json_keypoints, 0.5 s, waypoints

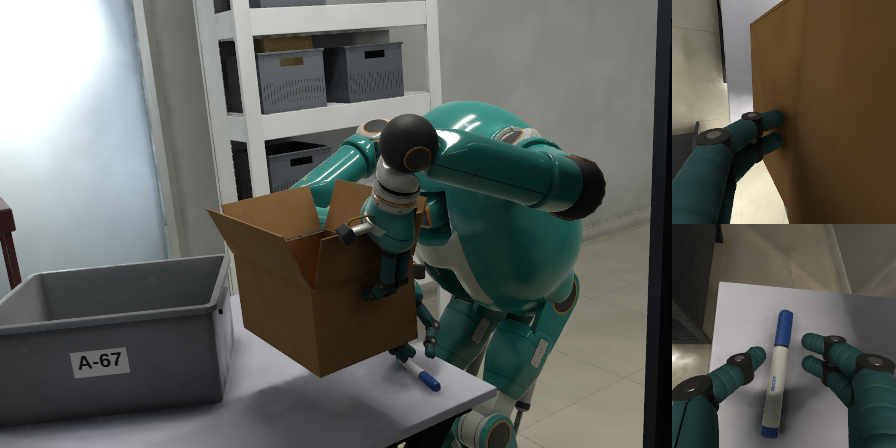R 406 283 788, 21 66 -72, 97 -3 26, 32, tips 0 -25 146, 12 24 147, -12 24 147. L 556 380 972, 0 -45 -89, 3 -89 45, 0, tips 0 9 145, 12 -8 146, -12 -8 146. Camera 1057 1126 1295, -50 -83 -25, -84 53 -8
{"right": {"points": [380.1, 203.1, 874.3, 380.6, 283.4, 781.4, 430.7, 281.7, 794.7], "thumb": [0.0, -25.2, 146.0], "index": [11.5, 23.7, 146.9], "middle": [-11.5, 23.7, 146.8]}, "left": {"points": [556.8, 434.0, 1079.5, 556.7, 370.9, 976.9, 556.2, 388.7, 967.9], "thumb": [0.0, 9.1, 144.8], "index": [11.5, -8.1, 146.2], "middle": [-11.5, -7.9, 146.2]}}

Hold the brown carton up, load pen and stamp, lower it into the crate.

{"right": {"points": [379.9, 203.8, 845.3, 380.5, 283.2, 751.7, 430.7, 281.6, 765.1], "thumb": [0.0, -25.3, 146.0], "index": [11.5, 23.3, 146.8], "middle": [-11.5, 23.8, 146.7]}, "left": {"points": [556.7, 434.4, 1079.7, 556.7, 370.9, 977.4, 556.1, 388.7, 968.3], "thumb": [0.0, -6.2, 137.6], "index": [11.5, 6.3, 139.4], "middle": [-11.5, 6.5, 139.3]}}
